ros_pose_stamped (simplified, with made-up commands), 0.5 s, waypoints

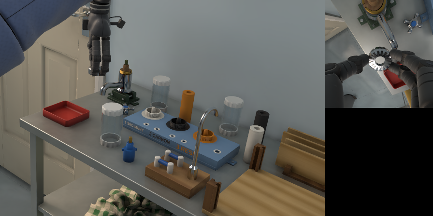R 797 64 945, 0 0 -100, -55 -83 0, 39, tips 0 -30 175, 15 30 177, -15 31 178. Camera -181 -831 1425, 77 49 -42, 58 -81 11
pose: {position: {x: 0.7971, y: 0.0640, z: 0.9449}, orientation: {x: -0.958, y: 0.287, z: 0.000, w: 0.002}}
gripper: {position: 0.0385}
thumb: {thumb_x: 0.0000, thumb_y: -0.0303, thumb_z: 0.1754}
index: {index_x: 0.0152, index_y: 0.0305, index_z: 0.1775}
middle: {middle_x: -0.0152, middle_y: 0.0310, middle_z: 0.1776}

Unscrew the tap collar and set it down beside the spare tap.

pose: {position: {x: 0.7781, y: 0.0726, z: 0.8528}, orientation: {x: -0.836, y: 0.549, z: 0.002, w: 0.001}}
gripper: {position: 0.0237}
thumb: {thumb_x: 0.0000, thumb_y: 0.0027, thumb_z: 0.1614}
index: {index_x: 0.0152, index_y: 0.0034, index_z: 0.1683}
middle: {middle_x: -0.0152, middle_y: 0.0029, middle_z: 0.1675}
